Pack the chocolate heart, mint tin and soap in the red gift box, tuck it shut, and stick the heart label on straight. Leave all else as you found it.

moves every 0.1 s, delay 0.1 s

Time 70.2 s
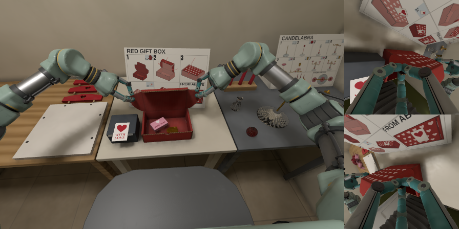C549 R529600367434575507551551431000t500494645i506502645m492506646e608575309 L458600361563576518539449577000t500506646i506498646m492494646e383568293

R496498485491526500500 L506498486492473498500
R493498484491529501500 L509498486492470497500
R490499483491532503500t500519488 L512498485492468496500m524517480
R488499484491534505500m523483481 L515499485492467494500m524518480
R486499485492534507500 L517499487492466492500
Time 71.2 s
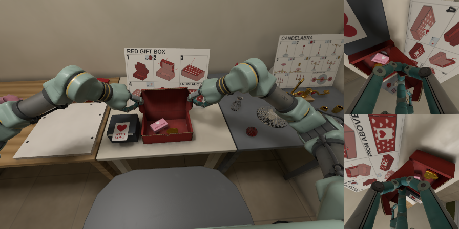C549 R523600358450575543463526411000t500494645i507500645m492506646e610585304 L467600353542575551448474581000t500506646i507500645m492494647e381574291

R482502496491532513500 L518502499493468486500
R483502498491529513500i473490480m525483479e479510510 L517502500493471486500m526518478
R485502499490525511500t500520487m525482478e484499512 L515502501492475487500i473511480
R489501500491518509500e490494510 L512502501493481489500
R492501499494511507500e494495506 L509502501495488492500
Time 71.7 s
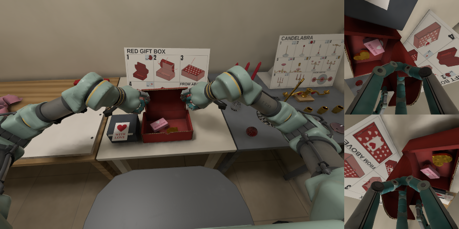C549 R517600357459574553424505435001t500493646i507499645m492508647e602588308 L472600353531574560414495551002t500507646i508501645m491492648e390579297

R495501499497503503500 L505501500498496497500m527520476
R498501498501496499500 L503501499500504501500
R503500498506484494500i474491481 L497500498504516507500
R509499498510473490500t500516490i480492486m520485484 L492500497508528512500t500483490i479508486m521516483
R513499499511465487500t500506497i493497496m507495496 L487499497509536514500t500494497i493503496m508505495e476488482
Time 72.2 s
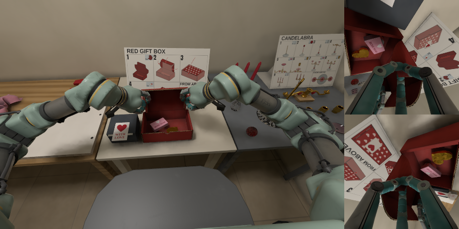C549 R517600357459574553425506434001t500493646i507498644m492508647e602585310 L472600353531574559415494552002t500507646i507501645m491492648e392579298

R515497501511463487500t500499500i501500500m499501500 L486498498509538514500t500501500i501500500m499499500
R515498503510464489500t500498500i502501500m498502500 L485498500508536513500t500502500i502499500m498498500
R515498504509466491500t500497500i503501500m497502500 L485498501508533511500t500503500i503499500m497498500
R513498505509470493500t500497500i503501500m496502500 L486497503507529509500t500504499i503499499m496497500
R511498505508475494500t500489500i509507501m491504500 L488498503506525507500t500512500i509493501m491496500
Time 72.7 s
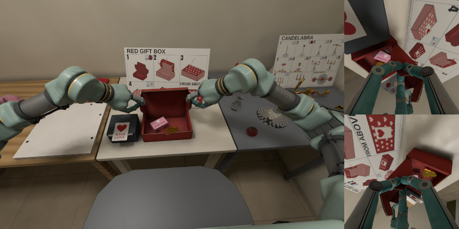C549 R523600358447575539472528408008t500489646i510500645m490509647e612580304 L466600353545575549456471585008t500511647i510499645m489491647e382574291

R508499504506482496500t500489500i508509501m492502500 L491498503505519505500t500513500i508492501m492498499
R506497502504487497500t500492500 L493497501503513503500t500508500i507492501
R509490498i503505501 L491490496502507502500t500502500
R513482494500497499500t500497501i504504501m496501500 L488482491500503501500t500503500i504496500m496499500
R515477494497499501500t500489500i511507500m490505499 L487477491497501498500t500511500i511493500m490495500
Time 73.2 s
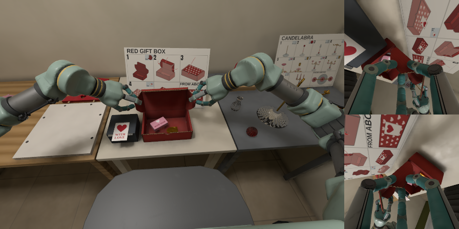C549 R527599359443576532495536407027t500478646i518510646m481512647e615577303 L462599353551576541479464591028t500522646i519490646m481488647e378571288

R511479498492499504500t500481500i517511500m483509500 L490479497493501494500t500519500i516490500m484491500
R502486513481498511500i514509500 L496486513482502486500t500515500
R492493525470497517500m491505500 L503494526473503479500
R486499533464496520500 L509498535468504475500
R484500533465496519500 L510501535469503475500
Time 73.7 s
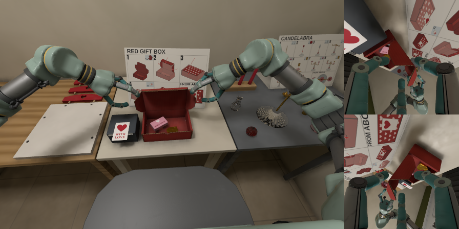C549 R528592363432572511495510401065t500459647i535520647m465520647e614574306 L460592357565573522478490597065t500541646i535480646m465480647e378568290

R488499524473497515500 L508499526476502480500
R493498512485499509500 L505498513487501488500
Rm495501501 Lm495499501
Rm493502502 L502498497500500500500m493499501
Rm492502502 Lm492498501
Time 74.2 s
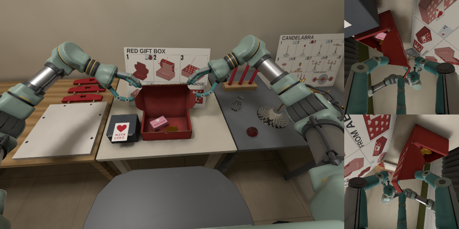C549 R524592369420559488500479402064t500459647i535520647m467520646e600573314 L463592364580559502482521596064t500541646i535480646m468480646e389571299

R500500499m498501500 Lm495499501
Lm496499501
Rm502500499 Lm497499501
Lm499499500
Rm501500500 Lm500499500
hold
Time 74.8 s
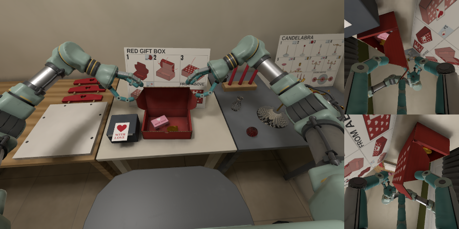C549 R524592370421560488499479402066t500459647i535521647m464521646e600574314 L463592364580560502482520596068t500541646i535480646m462479647e390571299

R497504499500503499500 L505501502500501500500m501500500
R493511499500507498500 L510505507499503501500
R490513496500507498500 L516508511499505501500m501500500
R489508494502504499500t500501500m500499500 L517509512499506501500m501500500
R488502490504499500500i499500500 L518507506501505501500
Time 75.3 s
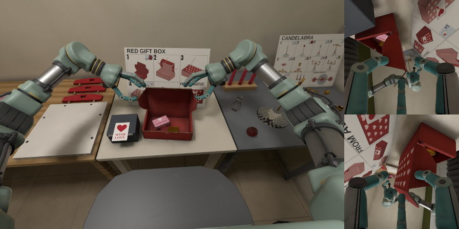C549 R522596369421561493492479402067t500459647i537520647m464521646e601576313 L466594367580561498486521597066t500541646i535480646m465479646e393571302

R487500488506497501500 L517504498502505500500
R488501484507495500500i496499500 L517502490505504501500
R490502482509494500500i498501500m501500500 L517502485506505501500m492497503
R491504479510492500500t500503500i494499500m504498500 L516504481508506502500m488496504
R493505477512492500500t500506499i489496499m508496499 L512505478510508502500t500499500m486494505
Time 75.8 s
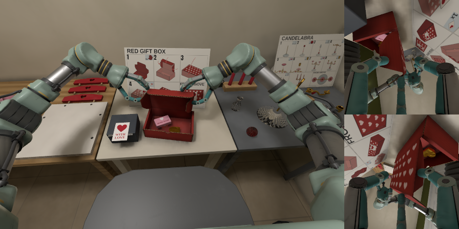C549 R518596364423563495498489401071t500460647i543523646m464520646e603578312 L472595366579561496493516598059t500541646i535480646m474484643e397571305

R494507475514491499500 L509506475513509502500m485493505
R496510473515490498500 L506507472515510502500i499500500m486494504
R496512473516489497500t500496501i495498501m502503501 L503508470516510503500m499500500
R497514473517489496500t500496501i500501501m502504500 L502510469517511504500t500499500m503501498
R497516475517488495500i497499501m503503500 L503513471517512505500m506502498
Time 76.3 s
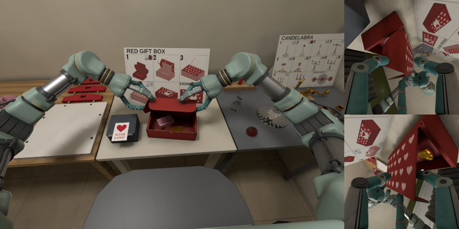C549 R516600353425566497512510401063t500463646i536521646m463517647e607582307 L475599355576564498507495600068t500540646i535481646m460478648e391575300

R498518479518487494500t500501500i499499500m503504500 L503517474518513505500t500499500i498500501m503501499
R498519483518487493500t500504499i495497499m507500499 L503519479518513506500t500495499i494502499m506503498
R499520486518487492500t500506499i493495498m510497498 L502519483519513507500t500494499i492504499m507504499
R499521488518487490500 L502521486519514510500t500493499
R499522491519486488500t500509498i497497499m507497499 L502524488519515512500t500491498i497506499m504503499
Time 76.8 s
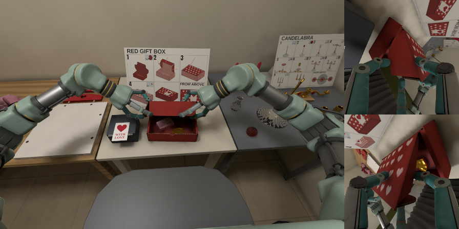C549 R516607347431572503531534411060t500460647i531519646m466517646e611583304 L475606346570571504527468591060t500541646i529480645m469482646e386577294

R498521495520485487500i500498500 L503522494520516513500t500489498i497507499m505503499
R499521499520485486500t500511498m508495499 L502518499522517514500t500500501i504498501m497498501
R499512501515488489500t500511498i498496500m506493499 L501509503518513511500i505496502
Rt500509499i499496500m501496500 L500504502511507507500
R499504497500498498500t500507499i501497500m497500501 L500499499502501501500t500502500
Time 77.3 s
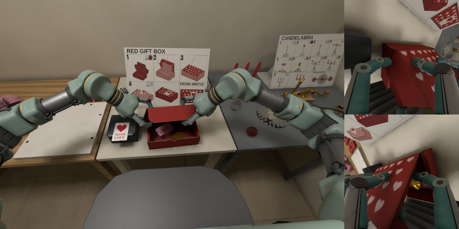C549 R516614346442581513554549432053t500462646i529518645m472513645e610580305 L476615345557581512553452570057t500537647i531483646m469482646e386576295

Rt500506499i504498500m496504501 L500498499
Rt500505500i505500501m496505501 L500498499498499499500
Rt500504500i505501501
R500503497
Rt500507499i500498500m502498500
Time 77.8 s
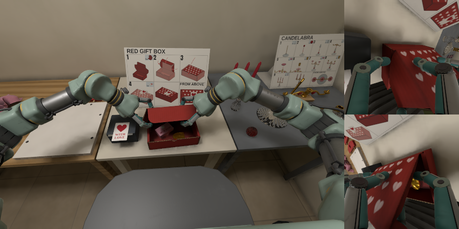C549 R516614346442581512554549432061t500461647i533519646m466517646e610580306 L476615345557581512553452570059t500538646i532482647m467481646e386575295

Rt500509498i496496499m505496499
R499499499500500500500
Rm503498499
Ri497496499m501499500
hold
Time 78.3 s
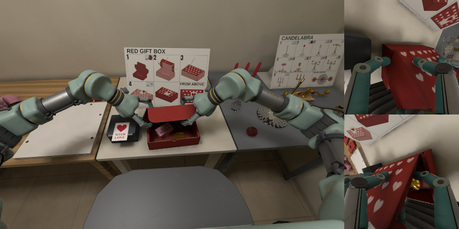C549 R516614346442580513553549431057t500461646i532518646m469515645e610580305 L476615345557581512553452570059t500538646i532482647m467481646e386575295

hold
Rt500507499i500497500m499500501
R501499499t500503500i500498500m499500500 L499497499t500504500i504497500m496498500
R503499499t500501500i499500500m501500500 L498495499
R505498501t500499500i501501500m500500499 L497492500t500508500i507496500m493496500
R508498502t500498500i503501500m498501500 L497490500
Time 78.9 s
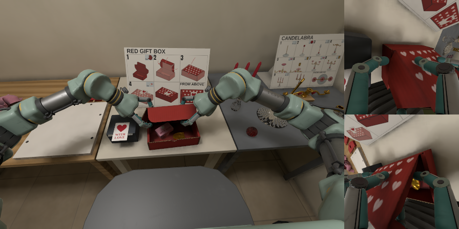C549 R516613346442581512554549431059t500459647i532519646m468515646e610580305 L475614345557581512553452570066t500541646i535480647m464480646e386575295

R511496504t500501499i502500500m499501500 L496488500t500507500i506496500m494496500
R514495505t500501499i502500500m498501500 L493488500t500505500i505497500m495497500
R518492507t500493499i509504500m491506500 L490487500t500506500i507496500m494496500
R523491508t500486500i515508500m487509501 L486488500
R529488510i511507500m489509501 L482487500t500503500i503498500
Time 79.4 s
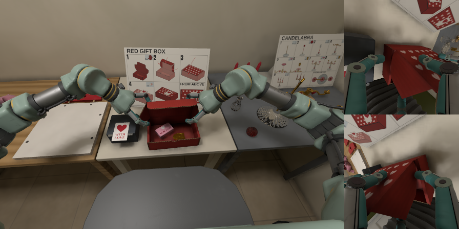C549 R522612349442581512554549431072t500454646i538521646m463519646e613578304 L472609345557581512553452570086t500551647i544475647m456475646e385572294

R532485511t500496500i505503500 L479486500
R534479513 L476481502m499500500
R534473514 L473476504
R528470514494504503500t500505500i495497500m504498500 L478475506494495497500t500495500i496503500m504503500
R518472511484511507500t500505500m501500500 L490479508483485492500
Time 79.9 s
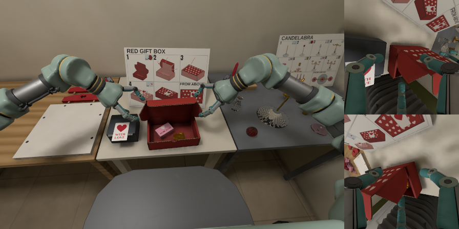C549 R536604355442581512554549431090t500446646i546526646m454526647e619572300 L462602347557581512553452570089t500553647i545474647m454474646e380568291

R505477509473518511500t500505500m500501500 L503484508473475488500t500495500m505503500
R496481508468521512500t500501500i499500500m501499500 L509487509468471486500i497501500
R491485509465521511500t500505499i493496499m508495499 L509487509467470485500t500492499i490505499m509505499
R488486509465520510500t500503500i498499500m503498500 L509487508467470485500t500498500i497502500m503502500
R486487510464519509500i497498500m503498500 L509487507468469485500i501500500m500499500
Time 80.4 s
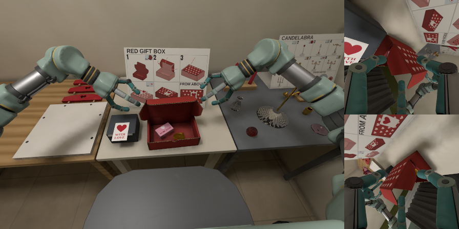C549 R537595359431573496526520405076t500453646i539522646m459523646e617570303 L463595351569572504514482597071t500544646i537478646m462479646e382568292

R485487510464519509500i502501501 L509487507468469486500t500503500
R488490508471515507500 L507489506474475488500t500502500i502499500
R493494504483509504500 L504492503484486492500m499500500
L502497500494495497500
hold
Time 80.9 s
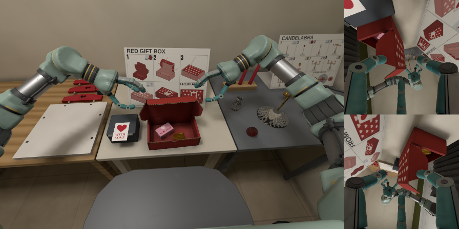C549 R532591362422560484504479402076t500454646i540523647m460523647e609571310 L467590353580560505478521595076t500546646i540477647m461477646e383573292

R500499498500500500500
hold
R497501496502500500500t500501500i498499499m501499500 L503501497503500500500t500499500i499501500m501501500
R493504491506501501500t500507499i491495498m509495498 L510506493507501501500t500493499i491505499m508505499
R490506486509501501500t500503500i497498500m503499500 L515510491510501501500t500497500i497501500m503501500
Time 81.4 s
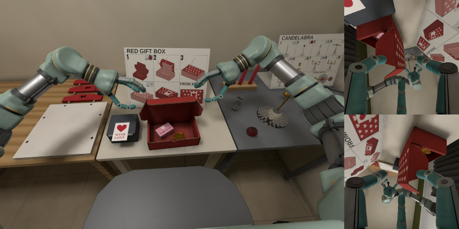C549 R532591362422561484503479402074t500455646i539522647m461522647e609571310 L467591353580560506478520596075t500546646i539478647m461478646e383573292

R489507484509502502500t500505499i493496499m507496499 L517511491509501501500t500494500i493504499m507504499
R489507487507501501500t500500501i501501501m499501501 L515508494506501500500t500500501i501499501m499499501
R488508492504501501500 L513506496503501500500
R488507496502500500500 L511504497502501500500t500501501m498499501
R488504495501499500500 L511502496502502501500i501500500
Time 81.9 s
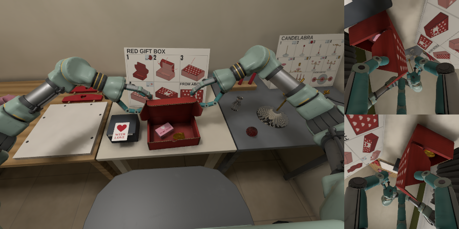C549 R527595357421560493502490401065t500459647i535520647m465520646e612577306 L474595351579560511479510597066t500541647i535480647m465480647e383577292

R489501493502498500500 L510501495502502501500t500499500
R490500491502497500500 L510500495502503501500
R490500491503496500500 L510500495502503500500
R491500491502496500500 L510499495502503500500
R492500493502497500500 L508499496502502500500i498499500
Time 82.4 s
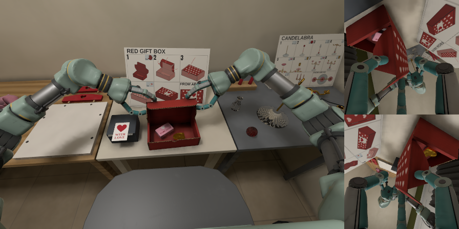C549 R522596355421561491506493400066t500459647i536520647m465521647e611578306 L478596349579561509483507598066t500541647i537480647m465480647e385577293

hold
hold
Ri498500500 L501499498
Li497499500
Li496499500
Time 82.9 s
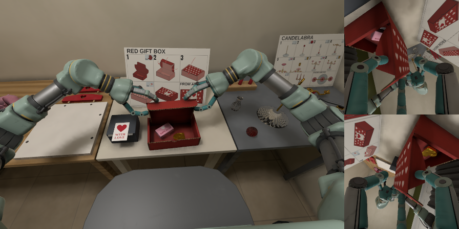C549 R521596353421561490508494400067t500459647i536520647m465521647e610578306 L479596349579561509485505599067t500541647i537480647m465480647e386578294

Ri498501500 Li496499499
R500500494502498500500t500501500i498500500m501499500 L502500494501502500500i495499499
R500502486504494499500 L504502487504506502500
R500504479507491499500i497500500 L506504480507509503500i495500500
R500506476510490498500 L506507477510510504500m501500500
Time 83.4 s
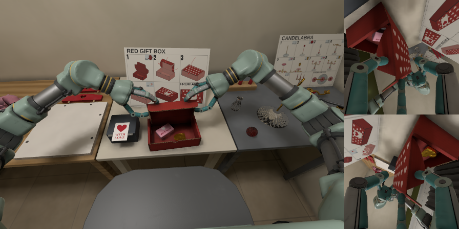C549 R521597351422562489512497401066t500459647i536520647m465520647e611578306 L480597346578562507489502599066t500541647i535479646m464480647e386578293

R500508475512490499500t500501500 L506508477512510504500t500499500i497501500m502500500
R499510475514490499500i497500500 L505510476513510504500
R500512476515490498500t500503499i496498499m504498499 L505513477514511505500i499501500m503500500
R500514478517489497500t500501500i498499500m502500500 L504515478515511506500
R500516480518489496500t500503499i496498499m504499499 L503517480516512508500t500496499i496502500m505502499
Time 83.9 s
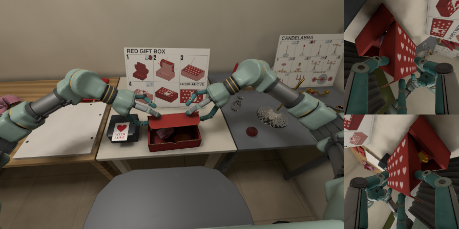C549 R521601341426566490527516405064t500461646i536520647m465519646e615580302 L482601337575566507505483598065t500540647i535480646m464480647e384579291

R501518483519488495500t500505499i492496499m507497499 L502518483517512509500t500494499i493504499m508503498
R501519487520487493500t500505499 L502519487518512511500t500494499i493504499m509504498
R502520491521486492500t500504500i492496499m508497499 L501520491519513513500t500501500i499500500m503500500
R500519495523485490500t500497501i500501500m500501500 L500519496520515515500m503499500
R500516500524484489500m499502501 L499517500522516516500
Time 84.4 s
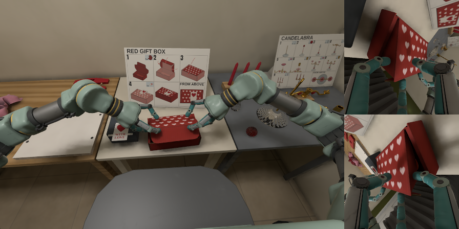C549 R522610335434575497547539421054t500467646i531518646m469517646e618580299 L483610331565575513528461588058t500535646i532482646m465483646e383578291

R500510502521486490500m498503501 L499511502519514514500m503498500
Lm503498500
R500499499503498499500 L499500500502502502500m504498500
R500496498494504503500m501500500 L499496498495496496500
R500492497487509506500t500499500m500500499 L499492498489491492500t500501500i501500500m504498500
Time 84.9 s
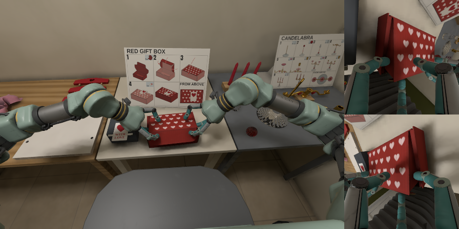C549 R522614336441581505561549438060t500463647i533519646m467519647e618578300 L482614331557580518546451574060t500537646i532481646m466481647e385575294

R501488497481513508500 L499488497483487487500
R501482499477515510500t500498500i501500500m499500500 L499483499480485485500t500502500m501499500
R501477504475516511500t500499500 L499478503478484484500
R501472512475517510500t500499500i501501500m499501500 L496472510478484485500i501499500m498500500
R504468519475517508500 L491468518477484486500m497501500
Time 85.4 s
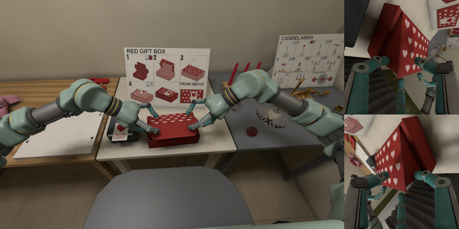C549 R522607336431572494541533415062t500461647i534519646m466519647e618580298 L482608332569572510520467592061t500539646i534481646m469479647e383578290

R510467520479513505500 L484466519481486490500t500492500m507506500
R516469514488508503500m499500500 L476466513t500489500m510507500
R512473505495504496500t500495500i504502500m496502500 L481473516494497502500t500489500m510506500
R499475497499503486500 L496482531493500509500t500489500m509506500
R482477493500504476500i503502500 L515495547490500514500t500496500m504503500
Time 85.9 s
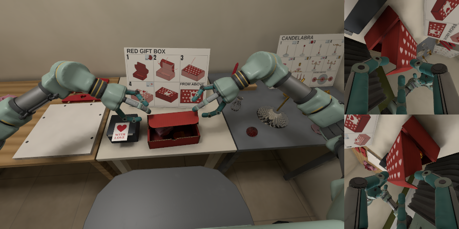C549 R527594342427568490525513404067t500458647i536521646m465521646e618576300 L475594339574567506504487599048t500528646i534480646m476486647e380574289

R469480493501506468500 L528508553489500517500t500496500m504503500
R461484493501508464500 L534521548489500519500i497502500m503502499
R456487492502509462500 L539530540490499519500t500491497i487507497m512506495
R454491492502509463500 L541535534490499519500t500498500i494503500m501500500
R454494492503508464500 L541538530491499518500i491505501
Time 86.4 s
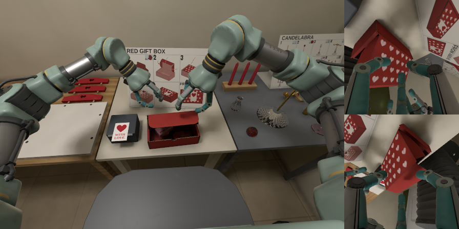C549 R513588339468594496519502402071t500456646i538522646m463522646e599555317 L487602360554584493505506600030t500519645i528484645m486492644e404563311

R460497494503507470500 L536533525492499516500i493504502
R475498496502504481500 L523521515t500499500i497502500m501501500
R490499498501502492500 L510508506499499505500t500490496i491506495m511507494
Lt500501500i498501499m500501500
Lt500498499i492504498m504502498
